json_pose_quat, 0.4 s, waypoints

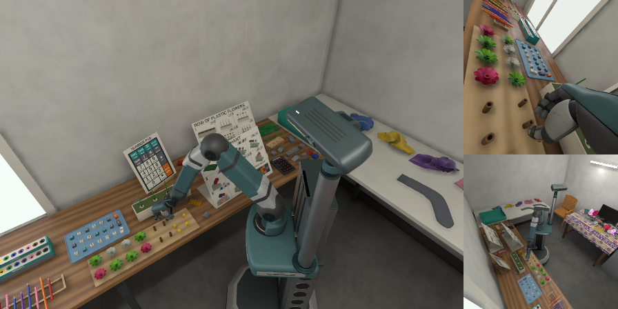R 570 -98 61, 0 0 -100, 98 -22 0, 25, tips 15 27 125, 24 67 125, 7 67 125. Base. Camera 151 690 1192, 6 -75 -66, -100 -6 -3
{"arm": {"position": [0.570, -0.098, 0.061], "rotation": [0.002, -0.780, -0.626, 0.001], "gripper": 0.025, "thumb": [0.015, 0.027, 0.125], "index": [0.024, 0.067, 0.125], "middle": [0.007, 0.067, 0.125]}, "base": [0.000, 0.000, 0.000]}

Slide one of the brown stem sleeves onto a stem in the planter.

{"arm": {"position": [0.570, -0.098, 0.032], "rotation": [0.001, -0.780, -0.626, 0.001], "index": [0.023, 0.067, 0.125]}}
